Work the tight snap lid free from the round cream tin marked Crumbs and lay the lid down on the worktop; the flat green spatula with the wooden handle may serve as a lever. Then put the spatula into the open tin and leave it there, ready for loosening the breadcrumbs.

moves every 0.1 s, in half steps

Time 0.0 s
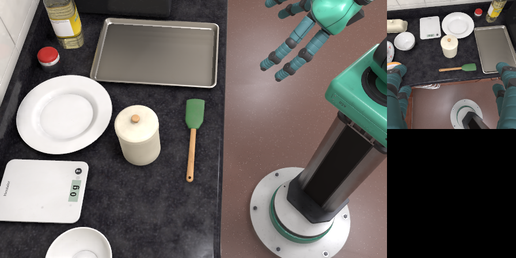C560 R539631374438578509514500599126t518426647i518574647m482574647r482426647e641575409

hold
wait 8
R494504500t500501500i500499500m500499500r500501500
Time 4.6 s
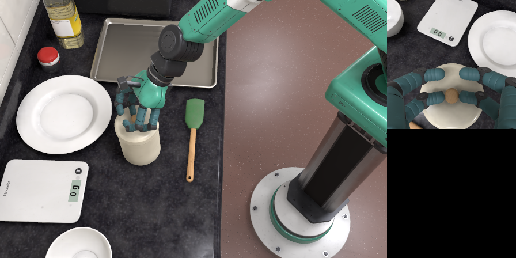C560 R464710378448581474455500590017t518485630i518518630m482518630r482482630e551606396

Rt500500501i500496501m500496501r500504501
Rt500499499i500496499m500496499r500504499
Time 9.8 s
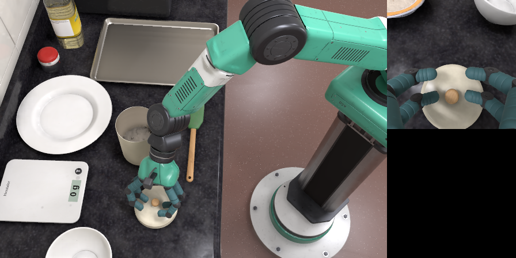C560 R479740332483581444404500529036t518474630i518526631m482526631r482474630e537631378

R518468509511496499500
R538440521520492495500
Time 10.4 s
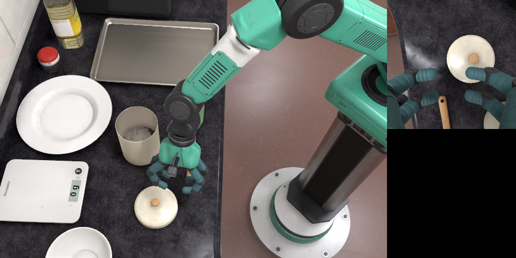C560 R495730346492594468402498519036t518474630i518526631m482526631r482474630e547614379

R554512589539486492500
R543522593539486492500
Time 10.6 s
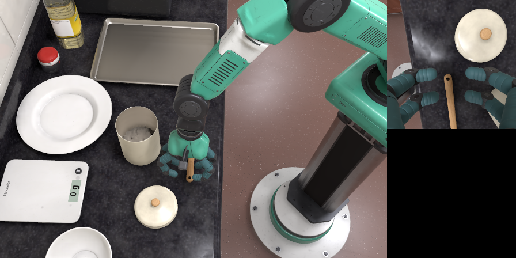C560 R501731356496598480401498514036t518474630i518526631m482526631r482474630e549611379

R526536588539486492500
R510544577535488493500
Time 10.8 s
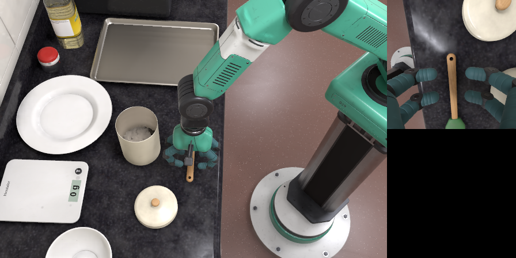C560 R503735365499600493400499508036t518474630i518526631m482526631r482474630e549612380

R501532548522492496500
R501514521
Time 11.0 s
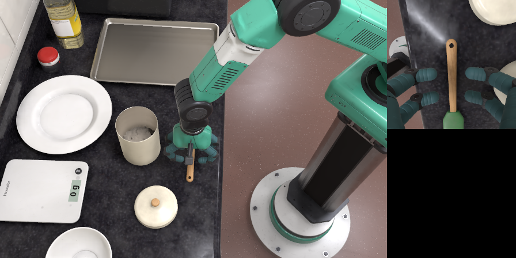C560 R503738369500600499400500506036t518474630i518526631m482526631r482474630e547614380

hold
R502500501502500501500
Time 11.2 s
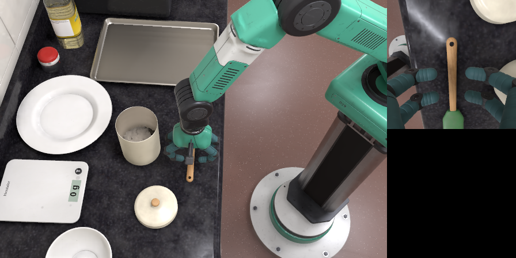C560 R503738370500600499400500506036t518474630i518526631m482526631r482474630e547614380

hold
hold
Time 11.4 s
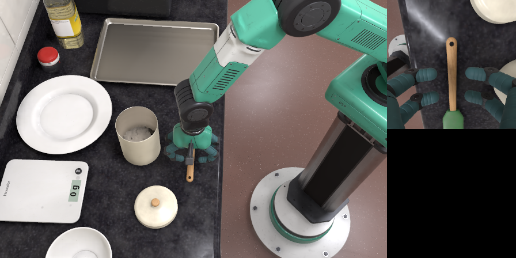C560 R503738370500600500400500506036t518474630i518526631m482526631r482474630e547614380

R498526493
R497552489500502500500
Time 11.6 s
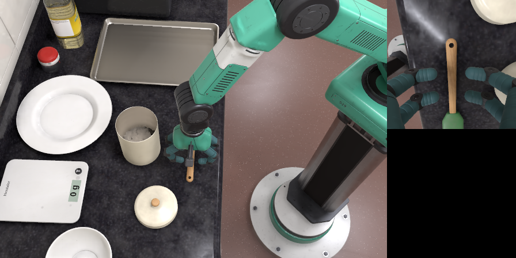C560 R503742369500600500400500506036t518474630i518526631m482526631r482474630e546615379

R496558491
R497542497
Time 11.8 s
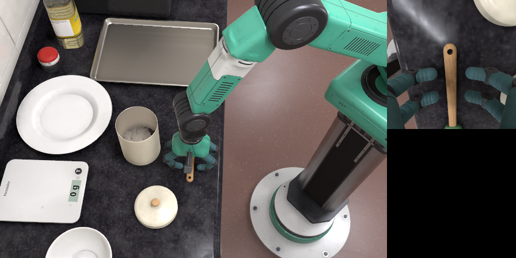C560 R503747368500600500400500507036t518474630i518526631m482526631r482474630e543620378

R500528500
R500520500
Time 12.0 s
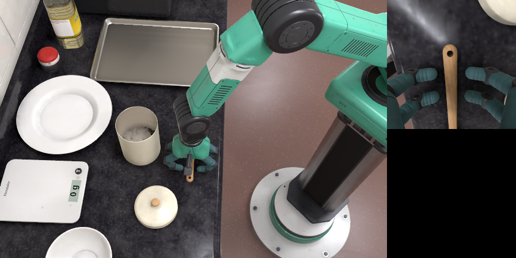C560 R503750368500600500400500507036t518474630i518526631m482526631r482474630e542623378

R501512498
hold
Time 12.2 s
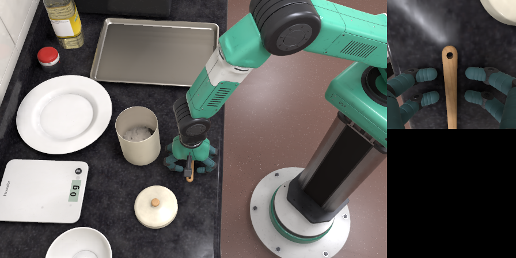C560 R503751368500600500400500507036t518474630i518526631m482526631r482474630e541624378

hold
Rt500505500i500495500m500495500r500505500
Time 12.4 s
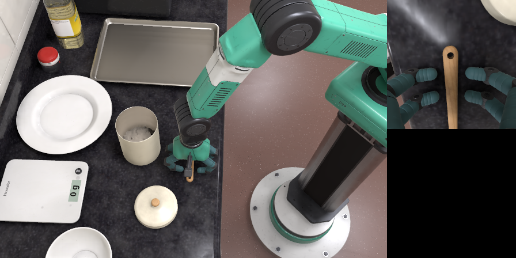C560 R503751368500600500400500507036t518474630i518526631m482526631r482474630e541624377

hold
Ri500495500m500495500
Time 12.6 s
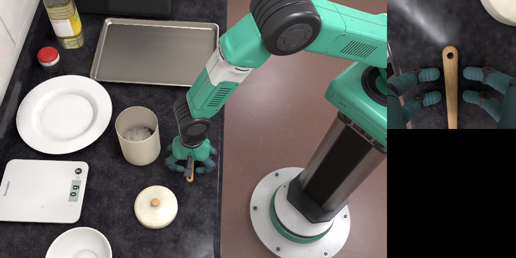C560 R503751368500600500400500507028t518478630i518522631m482522631r482478630e541624378

Rt500502500i500495500m500495500r500505500
Rt500502500i500495500m500495500r500505500
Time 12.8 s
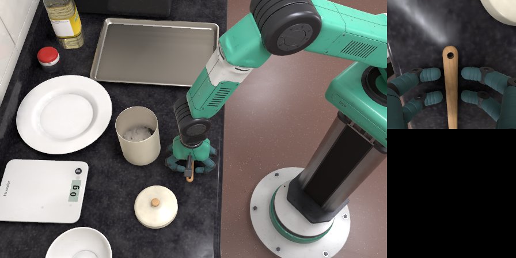C560 R503751368500600500400500507025t518479630i518520631m482520631r482480630e541624378

Ri500495500m500495500
Rt500503500i500495500m500495500r500505500
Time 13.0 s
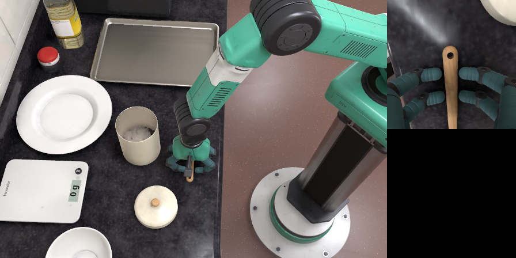C560 R503751368500600500400500507020t518481630i518517631m482517631r482483630e541624378

Rt500503500i500495500m500495500r500505500
Rt500504500i500495500m500495500
